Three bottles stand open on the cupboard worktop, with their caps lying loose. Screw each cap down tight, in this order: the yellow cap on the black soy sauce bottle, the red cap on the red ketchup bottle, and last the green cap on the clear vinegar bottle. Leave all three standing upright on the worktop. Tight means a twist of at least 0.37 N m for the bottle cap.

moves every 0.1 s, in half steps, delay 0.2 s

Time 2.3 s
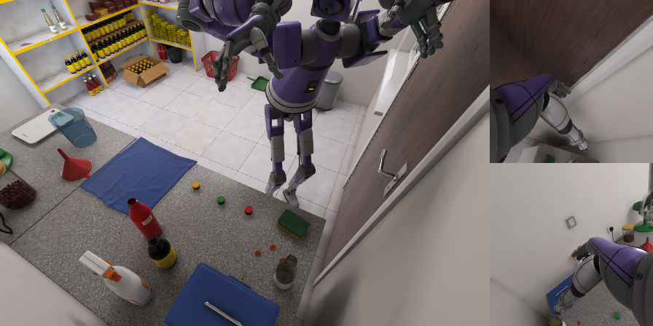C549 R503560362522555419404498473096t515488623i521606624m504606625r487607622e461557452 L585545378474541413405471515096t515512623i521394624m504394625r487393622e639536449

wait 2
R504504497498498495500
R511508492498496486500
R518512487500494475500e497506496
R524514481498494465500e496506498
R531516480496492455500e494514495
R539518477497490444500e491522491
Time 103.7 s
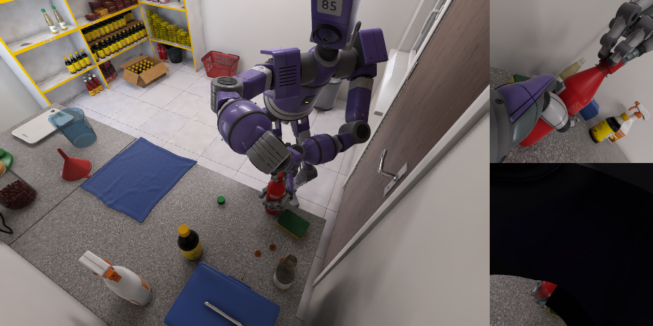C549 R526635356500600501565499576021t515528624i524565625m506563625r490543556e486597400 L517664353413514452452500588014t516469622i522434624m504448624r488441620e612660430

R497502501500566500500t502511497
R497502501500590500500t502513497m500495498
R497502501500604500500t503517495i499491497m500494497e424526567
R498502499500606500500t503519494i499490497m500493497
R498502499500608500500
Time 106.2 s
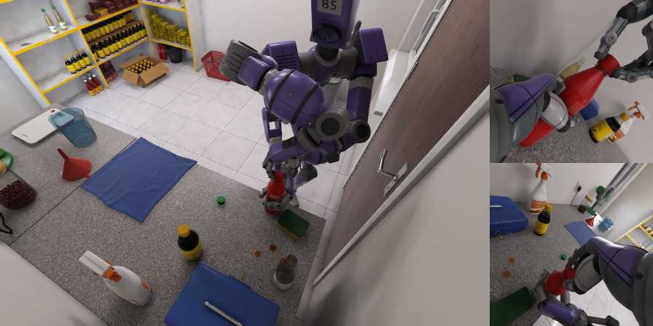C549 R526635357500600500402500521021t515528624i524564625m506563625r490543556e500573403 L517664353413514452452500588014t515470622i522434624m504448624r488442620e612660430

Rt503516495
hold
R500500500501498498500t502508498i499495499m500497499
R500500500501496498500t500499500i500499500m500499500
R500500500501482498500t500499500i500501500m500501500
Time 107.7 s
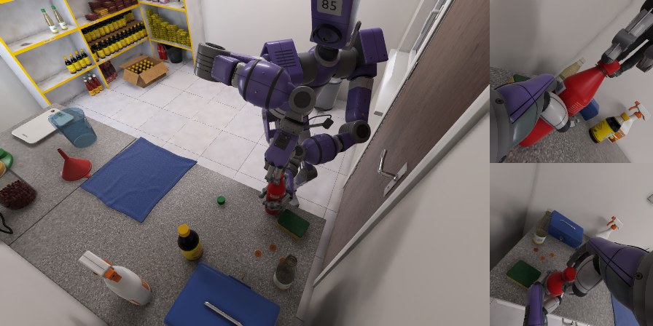C549 R525635357500600501459501409035t515522624i524572625m506571625r490540565e471584420 L517664353413514452452500588014t515470622i521434623m505448624r488442620e612660430

R498500499500392500500r500500501
R499502497501390498500
R499500497498392499500
R499500497498392499500
R499500497500390500500
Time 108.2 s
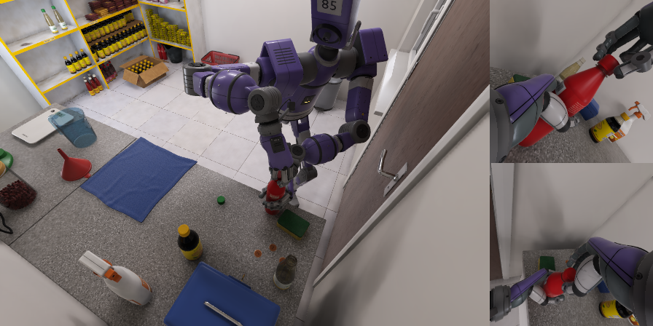C549 R525635357500600501551501414035t515522624i524572625m506571625r490540566e461601429 L517664353413514452452500588014t515470622i521434623m505448624r488442620e612660430

R499500497500390500500e527470462
R501500498498390499500
R503502499498388499500
R504500500498388499500
R504500500501402498500
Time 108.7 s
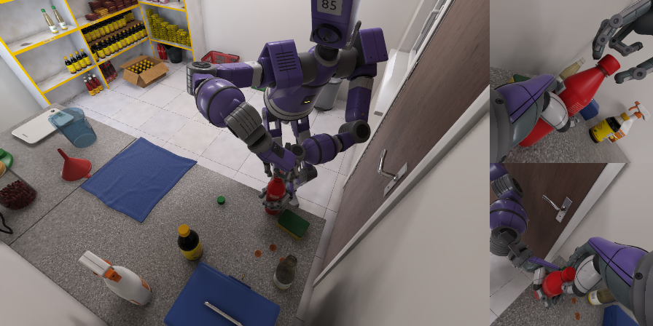C549 R525635356500600500600500495035t515522624i524572625m506571625r490540566e468594419 L517664353413514452452500588014t515470622i521435623m505448624r488442620e612660430

R503498499501418498500
R502500501500444500500
R502500501499474502500
hold
R498500499500500500500
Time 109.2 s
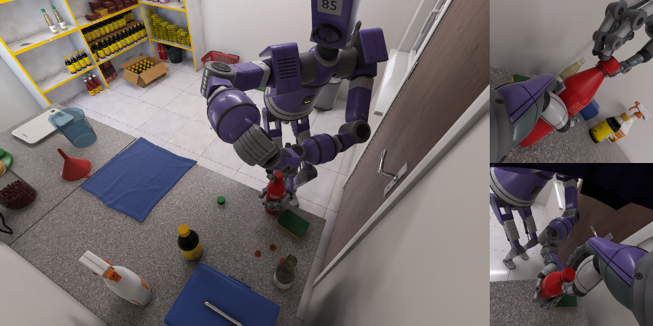C549 R526635356500600501584499554035t515522624i524572625m506571625r490540566e481589407 L517664353413514452452500588014t515470622i521435623m505448624r488442620e612660430

hold
hold
R500500500500502500500t500504500i500495500m501496500
hold
R500500500500504500500i500495500m500496500
Rt500503500i500495500m500496500
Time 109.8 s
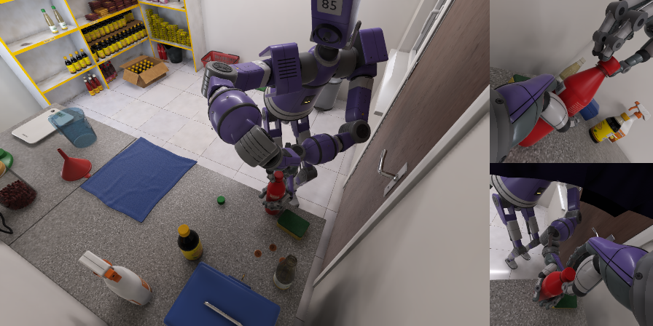C549 R526635356500600501585499553031t515524624i524570625m506570625r490540566e481589407 L517664353413514452452500588014t515470622i521435623m505448624r488442620e612660430

R500500500500504500500t500503500m500496500
R500502500500510500500t500499500i500499500m500501500
R498502499500530500500t501508498i499496498m500498499r500500499
R497500501500552500500t502516496i499492498m499495498r500500497
R497500501499576502500t503522494i498490497m499491497 Lt500486497i500503499m500506497r501503498
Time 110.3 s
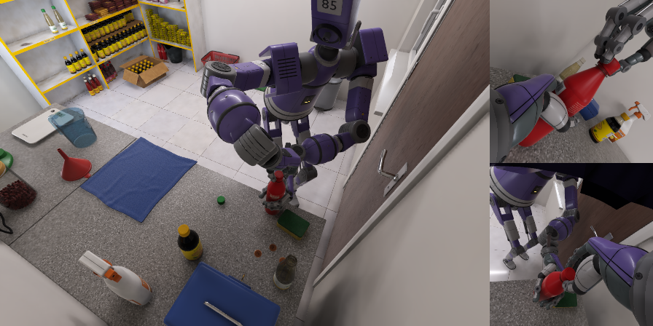C549 R526635356500600501588499547025t515525624i524565626m506566625r490540566e478590409 L517664353413514452452500588014t515470622i521435623m505448624r488442620e612660430

R497500501500592500500i498489497r500500497
R499500502500602500500t504520494i498486496m500492497r500500497
R499500502500604500500m500492497 Li500502500m500504498r500501500
R501500503500606500500r500500497
R499500502500606500500r500501497
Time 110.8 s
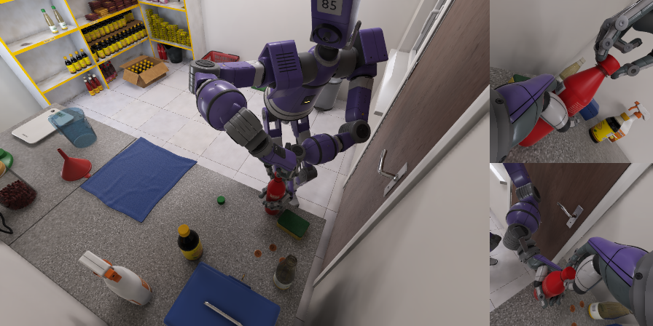C549 R525635356500600500597501475020t514529624i524565625m506563624r490540561e464596424 L517664353413514452452500588013t515470623i521435623m505449623r488442619e612660431

R500500500500604500500e486524518
R500500500500604500500t504517495i498488497m500494498r500501497
R499500502500604500500t505516495i498489496m500495498r500501498
R499500502500604500500t505515496i498490497
R502502501502606501500t505513497i498491498m500496499r500501499
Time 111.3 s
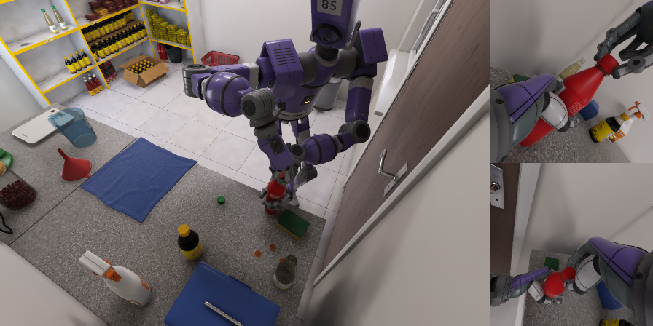C549 R525635357500600500537500407020t513529624i524565626m506563624r490542557e461599428 L517664353413514452452500588014t515470623i521434623m504449623r488441619e612660430

R500502500502606501500t504512497i498491498e561412453
R500502500501606503500i499490497r500501499
R500502500501606503500t503511497i499492497m500497499
R502502501504604502500t503510498
R502500501504604502500t503509498m500498499
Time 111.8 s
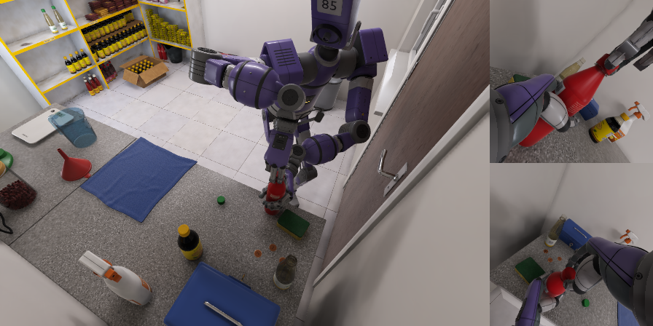C549 R525635357501600500447500415021t514528624i524565626m506563625r490543556e476579418 L517664353413513452452500588014t515470623i521434623m504449623r488441619e612660430

R502500501503588504500t504512497i498491498m500497499e576474454
R502500501501572503500t504514496i498490497m500496498
R502500501502540501500t504515496m500495498 Li501504500m500503500
Rt504510498i499492498m500497499
Rt506511497
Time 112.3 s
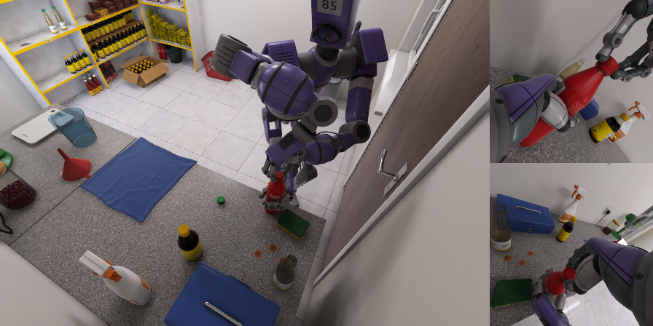C549 R526635357501600500403500475021t513528624i524565626m506563624r490543555e492572408 L517664353413514452452500588014t515470623i521434623m504449623r488441619e612660430

Rt506513497i499491498m500496499 Lm500505498r500502499
Rt505510498i499493498
R503500499501500503500t501503499i499497499m500499499
R503500499501494503500t500499500i499500500m500501500
R501500498501476503500t500498500i500501500m500501500
R499500497500454500500t500498500i500502500m500502500
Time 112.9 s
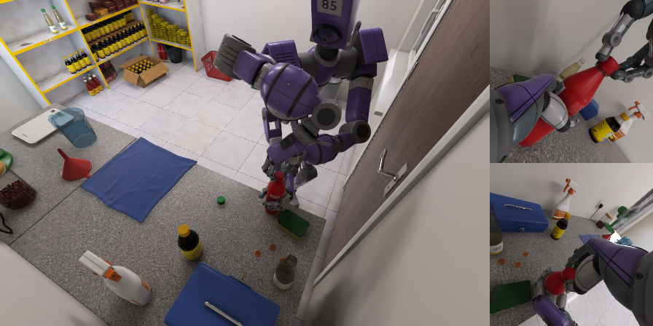C549 R526635357499600501403499477022t512528624i524565626m506564625r490543555e493571408 L517664353413514452452500588014t515470623i522433624m504448624r488442619e613660430

R498500499500432500500t500497500i500502500m500502500
R498502499501420498500t501494500i500506499m500506500r500499502
R500500500501424498500i500507499m500508500r500499505
R499500502499440497500t502496500i500505499m500507500r500499505
R499500502496458491500i500502500m500503500r500499505
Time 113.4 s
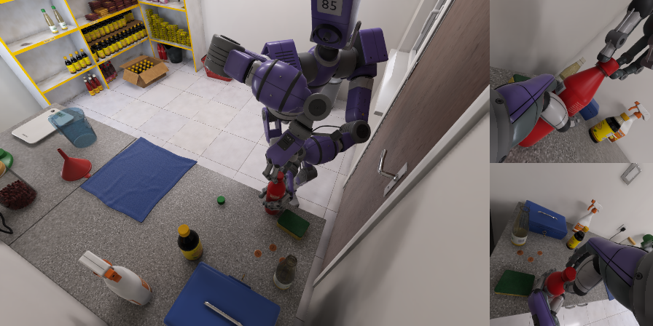C549 R526636357499600501427500432032t513523624i524570625m506569625r490543556e480576415 L517664353413514452452500588014t515470623i522434624m504448624r488442619e612660430

R497502501493474483500r500499505
R495502502490482477500r500499505
R493502501489484474500r500499503
R495502502487482473500r500499502
R496502500489482474500
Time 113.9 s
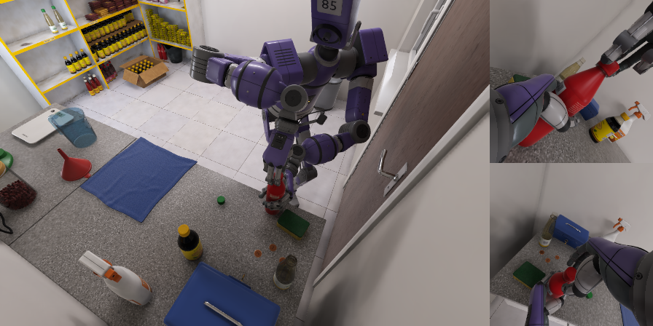C549 R526636357512599495451502413039t514520624i524574625m506574625r490541565e467589424 L517664353413514452452500588014t515470623i522434624m504448624r488442619e612660430

R496502500490482472500
R496502500488482471500
R495502502488482471500
R494502499489482474500
R496504500491484475500 Lt500485497i499505499m501505498r500501500
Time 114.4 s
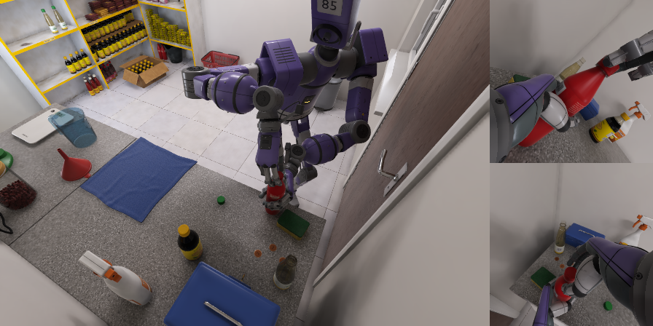C549 R525636357537592489467502406039t514520624i524574625m506574625r490540566e458611433 L517664353413514452452500588014t515470623i522434624m504448624r488442619e612660430

R496502500491488479500
R497502501494492486500
hold
hold
hold
